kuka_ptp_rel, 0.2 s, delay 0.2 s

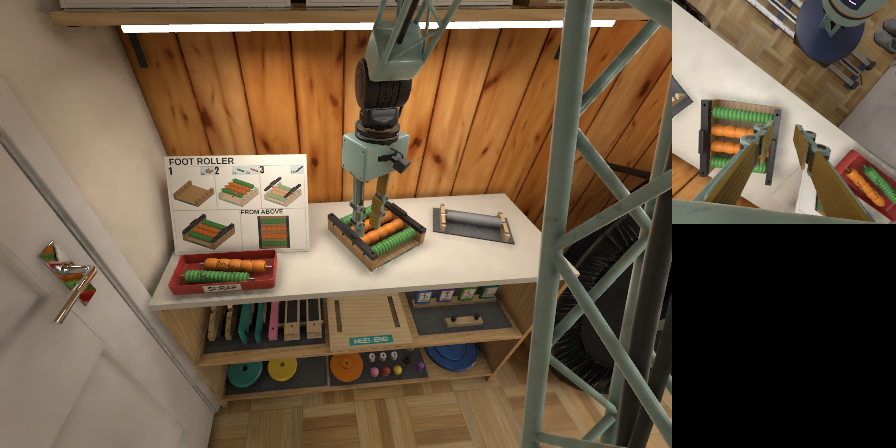R joints -6 20 120 0 39 -23, 635 70 182, 2 1 -100, -49 87 0, 40. Torso joints 6. Base. Head -5 40. Camera 65 202 665, 76 -7 -64, -9 -100 0

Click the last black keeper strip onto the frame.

PTP_REL {A1 0.25, A2 -1.08, A3 1.72, A4 -0.01, A5 -0.64, A6 -0.24}
